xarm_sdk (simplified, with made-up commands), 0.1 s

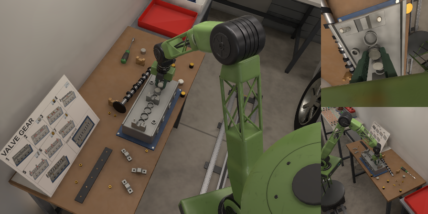R 728 167 101, 0 0 -100, -62 -78 0, 30. Base. Camera -128 548 1205, 53 -25 -81, -29 -95 11
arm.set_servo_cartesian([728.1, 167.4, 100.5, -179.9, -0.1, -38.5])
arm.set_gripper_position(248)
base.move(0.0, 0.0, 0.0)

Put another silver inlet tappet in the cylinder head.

arm.set_servo_cartesian([728.1, 167.4, 101.5, -179.9, -0.1, -38.5])
arm.set_gripper_position(372)
base.move(0.1, 0.0, 0.0)
